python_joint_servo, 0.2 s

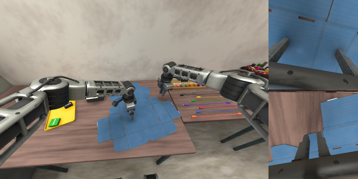R joints 74 33 -89 61 82 -77 -73, 553 -247 66, 0 -1 -100, -98 -22 0, 18. L joints 76 5 -108 68 84 -67 -11, 461 -3 15, 0 0 -100, 98 21 0, 110. Torso joints 440. Base. Camera 120 -7 537, 72 -6 -69, -9 -100 0
right.servo_j([1.297, 0.571, -1.562, 1.072, 1.429, -1.343, -1.272])
right.gripper.move(0.018)
left.servo_j([1.331, 0.092, -1.887, 1.190, 1.463, -1.177, -0.197])
left.gripper.move(0.110)
torso.move(0.440)
base.move(0.000, 0.000, 0.000)

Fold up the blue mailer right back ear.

right.servo_j([1.264, 0.538, -1.561, 1.008, 1.421, -1.312, -1.299])
left.servo_j([1.296, 0.075, -1.897, 1.145, 1.451, -1.155, -0.206])
torso.move(0.439)
